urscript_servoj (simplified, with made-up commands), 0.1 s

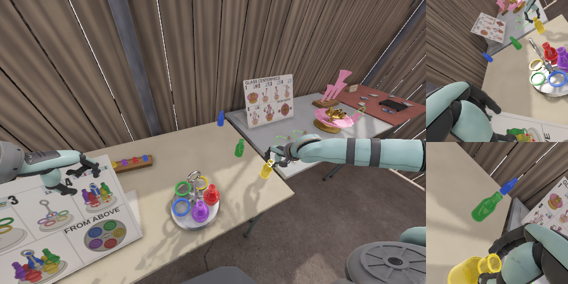R joints 41 103 -58 121 62 -42 72, 444 -408 99, 0 0 -100, 100 -3 0, 28, tips 13 20 105, 20 60 106, 6 60 106. L joints 72 89 -44 134 113 -72 42, 406 184 272, 0 0 -100, -70 72 0, 22, tips 13 -15 104, 13 -63 105, 6 -36 63. Torso joints 223. Base. Head -18 35. Camera 155 -28 572, 69 -25 -68, -31 -95 5
right: servoj([0.7237, 1.7930, -1.0046, 2.1150, 1.0898, -0.7246, 1.2531])
right: rq_move(167)
right: set_thumb([0.013, 0.020, 0.105])
right: set_index([0.020, 0.060, 0.106])
right: set_middle([0.006, 0.060, 0.106])
left: servoj([1.2497, 1.5451, -0.7613, 2.3333, 1.9758, -1.2480, 0.7296])
left: rq_move(185)
left: set_thumb([0.013, -0.015, 0.104])
left: set_index([0.013, -0.063, 0.105])
left: set_middle([0.006, -0.036, 0.063])
set_torso([0.223])
set_base([0.000, 0.000, 0.0000])
set_head([-0.3151, 0.6057])

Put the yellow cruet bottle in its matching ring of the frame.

right: servoj([0.7187, 1.7917, -1.0052, 2.1173, 1.0780, -0.7232, 1.2620])
right: rq_move(198)
right: set_thumb([0.013, 0.025, 0.105])
right: set_index([0.020, 0.054, 0.106])
right: set_middle([0.006, 0.054, 0.106])
left: rq_move(184)
